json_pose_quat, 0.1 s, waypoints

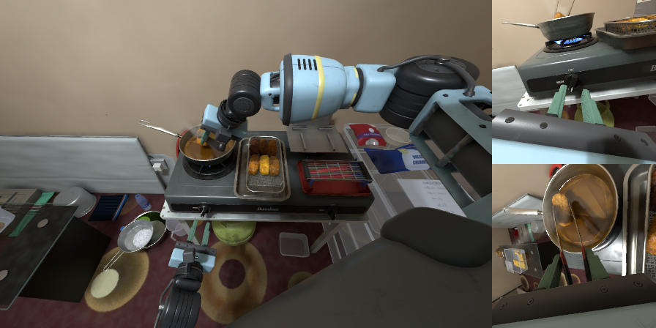R 642 -103 786, 40 35 -85, -28 -83 -48, 43. L 491 6 601, 89 -41 -21, -46 -81 -38, 28. Base. Head -24 49. Camera 232 -32 1145, 60 -27 -75, -41 -91 0
{"right": {"position": [0.642, -0.103, 0.786], "rotation": [0.218, -0.942, 0.188, -0.171], "gripper": 0.043}, "left": {"position": [0.491, 0.006, 0.601], "rotation": [0.011, 0.714, -0.312, 0.627], "gripper": 0.028}, "base": [0.000, 0.000, 0.000], "head": [-0.419, 0.850]}

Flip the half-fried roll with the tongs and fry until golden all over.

{"right": {"position": [0.642, -0.097, 0.789], "rotation": [0.380, -0.840, 0.346, -0.173], "gripper": 0.041}, "left": {"position": [0.492, 0.006, 0.601], "rotation": [0.010, 0.713, -0.315, 0.626]}, "base": [-0.001, 0.000, 0.000], "head": [-0.407, 0.848]}
